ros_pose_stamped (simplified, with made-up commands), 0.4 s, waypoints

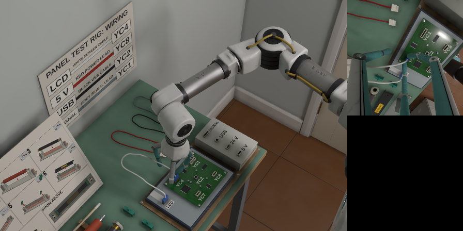R 543 -48 70, 6 -5 -100, -98 16 -7, 42, tips 0 -51 199, 14 6 200, -14 6 200. Base. Camera 142 731 1437, 29 -56 -78, -89 -46 0
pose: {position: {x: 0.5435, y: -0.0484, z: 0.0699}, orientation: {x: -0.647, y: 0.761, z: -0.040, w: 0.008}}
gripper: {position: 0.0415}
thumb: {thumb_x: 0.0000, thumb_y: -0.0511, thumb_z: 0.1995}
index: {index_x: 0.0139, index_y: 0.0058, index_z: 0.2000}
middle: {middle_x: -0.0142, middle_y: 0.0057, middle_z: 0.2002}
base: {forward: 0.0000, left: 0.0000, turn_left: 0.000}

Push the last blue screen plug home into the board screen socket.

pose: {position: {x: 0.5412, y: -0.0487, z: 0.0666}, orientation: {x: -0.647, y: 0.762, z: -0.036, w: 0.013}}
gripper: {position: 0.0265}
thumb: {thumb_x: 0.0000, thumb_y: -0.0516, thumb_z: 0.1997}
index: {index_x: -0.0102, index_y: 0.0017, index_z: 0.1910}
middle: {middle_x: 0.0087, middle_y: 0.0027, middle_z: 0.1922}
base: {forward: 0.0000, left: -0.0001, turn_left: 0.000}
